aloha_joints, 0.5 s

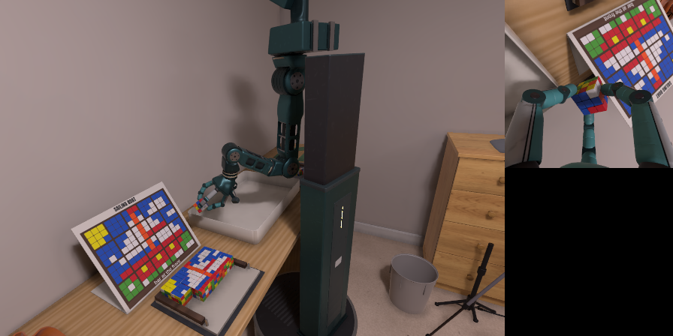R joints -75 -3 125 -8 -113 11, 226 354 945, 43 64 -64, 26 59 76, 44, tips 0 -30 152, 26 15 152, -27 16 152. Torso joints 747. Base. Camera -584 768 1443, 71 -60 -38, -66 -75 -7
[-1.310, -0.053, 2.181, -0.137, -1.978, 0.186, 0.30, 0.000, -0.030, 0.152, 0.026, 0.015, 0.152, -0.027, 0.016, 0.152, 0.747, 0.000, 0.000, 0.000]

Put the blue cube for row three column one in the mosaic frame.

[-1.431, -0.077, 2.178, -0.540, -1.973, -0.525, 0.20, 0.000, -0.019, 0.148, 0.011, 0.007, 0.146, -0.013, 0.004, 0.146, 0.747, 0.000, 0.000, 0.000]
